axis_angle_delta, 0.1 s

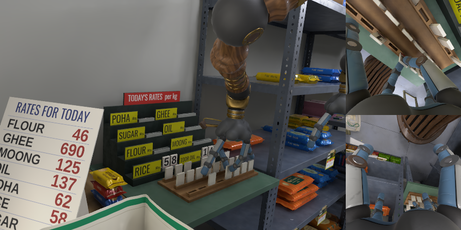R 399 79 181, 0 0 -100, 0 100 0, 195, tips 0 -110 179, 109 0 179, 0 109 179, -109 0 179. L 475 445 70, 0 0 -100, 87 50 0, 3, tips 0 12 179, 136 0 166, 0 -11 180, -137 0 165. Base. Camera -397 847 436, 96 -20 -20, -19 -98 7

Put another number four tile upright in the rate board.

right position: 0.0 0.0 0.0; rotation: 0.57 -0.82 -0.04 0.1
left position: 0.4 1.0 2.7; rotation: -0.02 0.02 1.00 2.5; gripper: 0.0; thumb: 0.0 -0.5 -0.2; index: -0.6 0.0 0.4; middle: 0.0 0.7 -0.4; ring: 0.2 0.0 0.2
base: 0.0 0.0 0.0
